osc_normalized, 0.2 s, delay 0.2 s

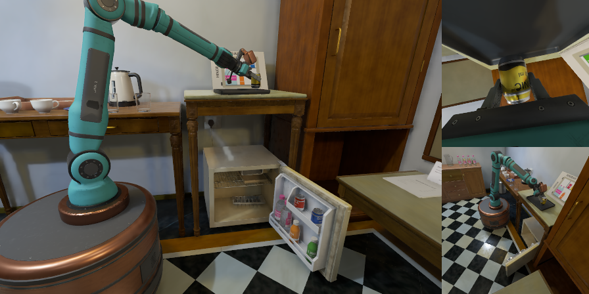R 922 -59 960, 85 -26 -47, 29 96 0, 52. Base. Camera 18 -961 967, 56 77 -31, 81 -59 0

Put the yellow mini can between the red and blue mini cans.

[-0.224, -0.162, 0.020, -0.004, -0.012, -0.164, 0.14, 0.000, 0.000, 0.000]
